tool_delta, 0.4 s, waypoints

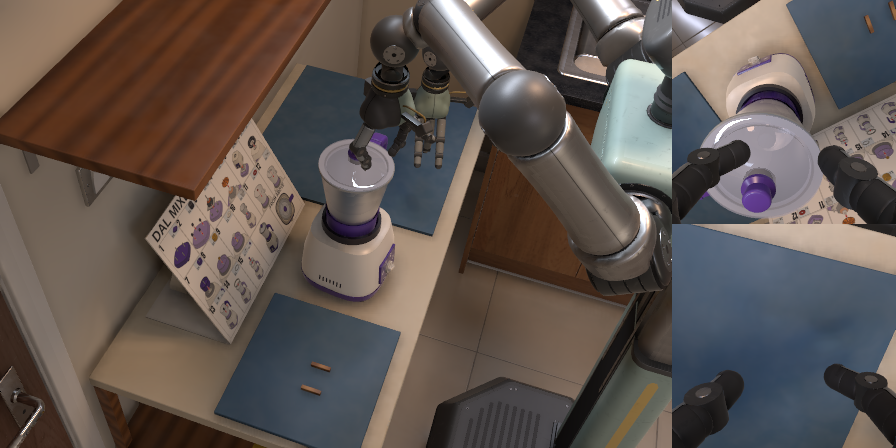R 258 1128 1309, 0 100 1, -3 1 -100, 49, tips 0 -34 144, 23 103 129, 0 33 147, -23 101 130. L 118 880 969, -1 100 1, -80 0 -60, 41, tips 0 30 145, 23 -98 133, 0 -29 147, -23 -102 129. Base. Camera 1291, 3 74 67, 100 -5 0

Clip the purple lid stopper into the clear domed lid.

R500500500500500500502t500500500i500500500m500501500r500501499 L584520505500500500501t500500500i500496496m500499500r500501500 B500500500
